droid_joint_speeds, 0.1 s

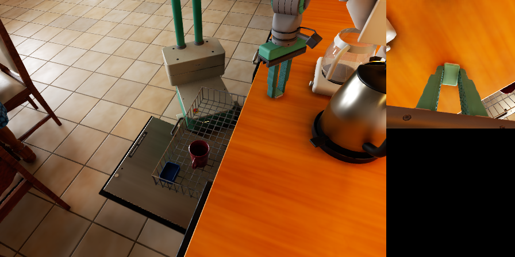R joints -46 93 100 95 93 77 118, 697 32 340, 10 2 -99, 21 -98 0, 27. Camera 1195 -331 878, -62 11 -78, 25 96 -7

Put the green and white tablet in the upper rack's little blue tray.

[-0.01, 0.09, -0.08, 0.04, -0.10, 0.07, -0.01, 0.83]
